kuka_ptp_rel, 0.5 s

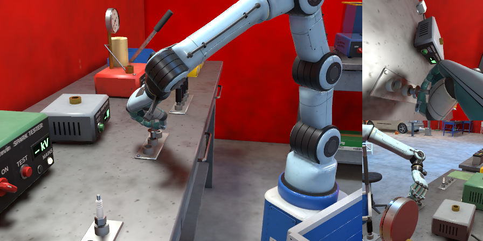R joints -86 9 9 99 -49 79 68, 443 502 59, 23 -53 -82, 92 40 0, 1, tips 21 41 128, 22 66 130, 7 53 80, -12 49 71, -25 48 64. Camera -372 990 434, 76 -54 -35, -58 -81 0

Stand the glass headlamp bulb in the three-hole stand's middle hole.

PTP_REL {A1 0.14, A2 0.28, A3 0.14, A4 -0.09, A5 -0.09, A6 -0.31, A7 0.18}
GRIP(0.0)
